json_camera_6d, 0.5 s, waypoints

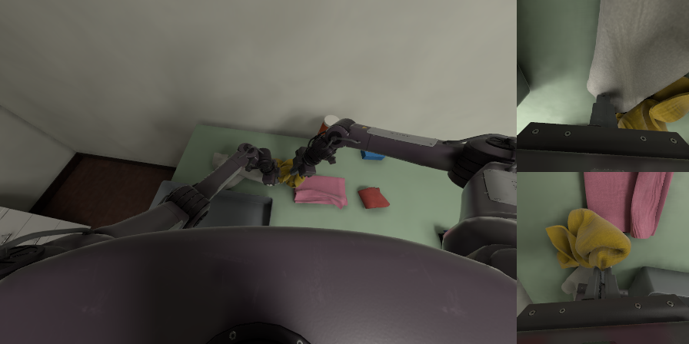R 151 -2 750, -31 39 87, 7 92 -39, 5. L 83 46 846, 31 48 82, 18 -88 44, 0. Base. Head 0 62. Camera 785, 0 -47 -88
{"right": {"position": [0.151, -0.002, 0.750], "rotation": [0.947, 0.064, 0.314, 0.067, 0.919, -0.388], "gripper": 0.005}, "left": {"position": [0.083, 0.046, 0.846], "rotation": [-0.933, -0.014, 0.360, 0.183, -0.880, 0.439], "gripper": 0.000}, "base": [0.000, 0.000, 0.000], "head": [0.001, 1.082]}

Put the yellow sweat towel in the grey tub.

{"right": {"position": [0.149, -0.007, 0.750], "rotation": [0.956, 0.087, 0.281, 0.032, 0.919, -0.392], "gripper": 0.004}, "left": {"position": [0.059, 0.052, 0.850], "rotation": [-0.950, -0.021, 0.312, 0.174, -0.865, 0.471], "gripper": 0.040}, "base": [0.000, 0.000, 0.001], "head": [0.000, 1.082]}
